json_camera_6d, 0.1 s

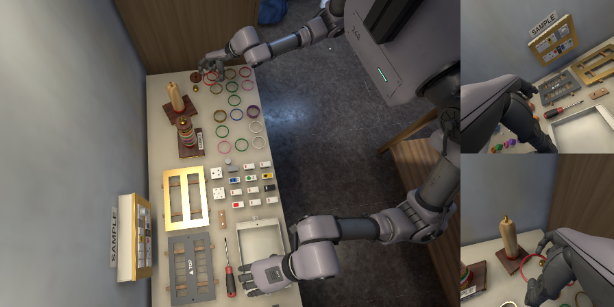R -81 -307 1065, -23 71 67, -82 -51 26, 32, tips 15 14 113, 24 78 114, 5 44 66, -12 41 59, -28 39 53. L 88 317 739, 0 36 93, 95 -28 11, 96, tips 15 12 123, 26 -105 124, 5 -106 125, -16 -106 122, -40 -102 103. Base. Camera 1062, 0 -36 -93
{"right": {"position": [-0.081, -0.307, 1.065], "rotation": [-0.524, 0.485, -0.700, -0.818, -0.514, 0.258], "gripper": 0.032, "thumb": [0.015, 0.014, 0.113], "index": [0.024, 0.078, 0.114], "middle": [0.005, 0.044, 0.066], "ring": [-0.012, 0.041, 0.059], "little": [-0.028, 0.039, 0.053]}, "left": {"position": [0.088, 0.317, 0.739], "rotation": [-0.302, -0.890, 0.343, 0.953, -0.282, 0.106], "gripper": 0.096, "thumb": [0.015, 0.012, 0.123], "index": [0.026, -0.105, 0.124], "middle": [0.005, -0.106, 0.125], "ring": [-0.016, -0.106, 0.122], "little": [-0.040, -0.102, 0.103]}, "base": [0.000, 0.000, 0.000]}

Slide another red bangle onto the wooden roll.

{"right": {"position": [-0.126, -0.310, 1.036], "rotation": [-0.470, 0.516, -0.717, -0.857, -0.461, 0.230], "gripper": 0.017, "thumb": [0.016, 0.028, 0.110], "index": [0.023, 0.065, 0.110], "middle": [0.005, 0.045, 0.065], "ring": [-0.012, 0.042, 0.058], "little": [-0.027, 0.039, 0.053]}, "left": {"position": [0.088, 0.317, 0.739], "rotation": [-0.302, -0.890, 0.343, 0.953, -0.283, 0.106], "gripper": 0.096, "thumb": [0.015, 0.012, 0.123], "index": [0.026, -0.105, 0.124], "middle": [0.005, -0.106, 0.125], "ring": [-0.016, -0.106, 0.122], "little": [-0.040, -0.102, 0.103]}, "base": [0.000, 0.000, 0.000]}
